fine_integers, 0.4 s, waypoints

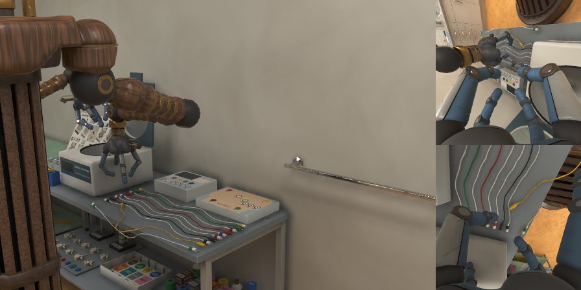R 487 243 139, -1 0 -100, -88 47 1, 54, tips 0 -43 175, 146 0 157, 0 31 164, -145 0 158. L 523 446 348, -1 -71 -71, -70 50 -50, 55, tips 0 40 179, 35 0 179, 0 -35 179, -35 0 179. Base. Camera -650 -1413 755, 71 66 -24, 68 -73 -1
48734,24323,13910,16099,-26870,-79,5437,0,-4262,17479,14578,28,15733,15,3136,16389,-14545,-12,15772,52267,44599,34823,10086,-24562,10162,5548,0,4046,17934,3483,-1,17940,0,-3462,17937,-3485,1,17939,0,0,0

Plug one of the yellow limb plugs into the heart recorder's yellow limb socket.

48670,24276,6190,16152,-26907,44,2393,0,-2713,16305,14583,31,15726,15,1659,16289,-14572,-14,15749,52255,44615,34816,10086,-24558,10165,3539,0,2758,17574,2248,-1,17482,0,-2279,17426,-2251,0,17481,26,15,-1
